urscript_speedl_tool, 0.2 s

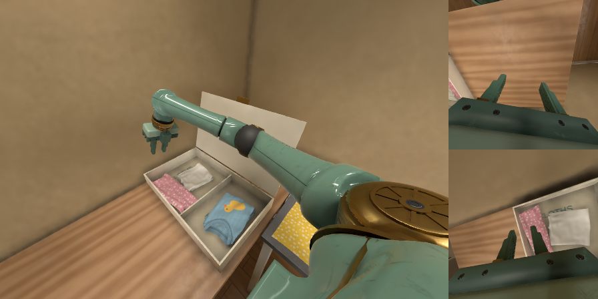R -261 350 479, -37 92 8, 71 23 67, 30. L -409 337 -13, 2 99 13, -90 8 -44, 70. Base. Head -42 36. Camera 563, 0 59 81, 100 0 0

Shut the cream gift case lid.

speedl(in_tool([0.027, -0.022, -0.083, 0.00, 0.00, 0.00]), a=5) # right
rq_move(185) # right
speedl(in_tool([-0.012, -0.006, -0.090, 0.00, 0.00, 0.00]), a=5) # left
rq_move(94) # left
set_base([0.000, 0.000, 0.00])
set_head([0.00, 0.00])
